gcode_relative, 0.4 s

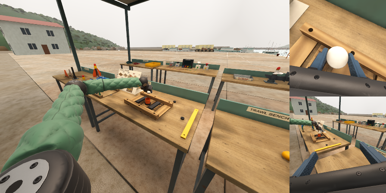R 581 -456 354, 57 82 -7, 80 -53 26, 110. L 929 596 114, 66 14 -74, 21 -98 0, 52. Base. Head 37 26. Camera 132 55 540, 71 54 -45, 60 -80 0

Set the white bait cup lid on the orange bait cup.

T1 G91 G1 X-0.5 Y0.3 Z0.4
T2 G91 G1 X-61.2 Y-31.7 Z-6.0 A0.2 B0.0 C-10.2 S42.1
